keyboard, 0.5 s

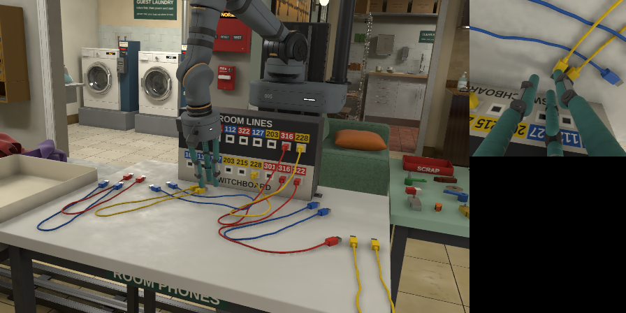R -55 364 1081, 13 97 18, -84 21 -50, 30. Base. Camera 396, 1 26 97, 100 -5 0

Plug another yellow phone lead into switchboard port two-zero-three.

> d18 r4 s2
